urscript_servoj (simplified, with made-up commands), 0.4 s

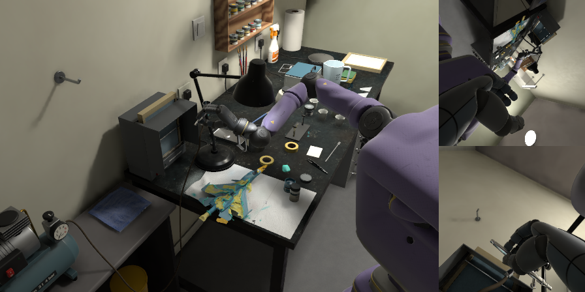R joints 50 92 -57 116 -37 -76 120, 547 -592 263, 75 -61 -24, 16 -18 97, 4, tips 18 31 105, 26 50 106, 7 50 106. L joints 78 32 -60 57 -4 100 -82, 578 171 295, -23 -46 86, 45 73 52, 31, tips 16 -17 105, 26 -63 107, 7 -63 107. Torso joints 205. Camera 905 391 891, -32 -75 -58, -91 40 -2
right: servoj([0.8777, 1.6139, -0.9892, 2.0191, -0.6538, -1.3322, 2.0896])
right: rq_move(244)
right: set_thumb([0.018, 0.031, 0.105])
right: set_index([0.026, 0.050, 0.106])
right: set_middle([0.007, 0.050, 0.106])
left: servoj([1.3665, 0.5667, -1.0411, 0.9983, -0.0632, 1.7366, -1.4309])
left: rq_move(160)
left: set_thumb([0.016, -0.017, 0.105])
left: set_index([0.026, -0.063, 0.107])
left: set_middle([0.007, -0.063, 0.107])
set_torso([0.205])

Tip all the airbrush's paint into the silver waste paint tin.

right: servoj([0.8747, 1.8267, -1.2294, 2.1818, -0.6237, -1.5413, 2.2509])
right: rq_move(255)
right: set_thumb([0.022, 0.065, 0.085])
right: set_index([0.026, 0.026, 0.090])
right: set_middle([0.007, 0.036, 0.100])
left: servoj([1.3664, 0.5636, -1.0421, 0.9916, -0.0639, 1.7401, -1.4320])
left: rq_move(159)
left: set_index([0.026, -0.064, 0.107])
left: set_middle([0.007, -0.064, 0.107])
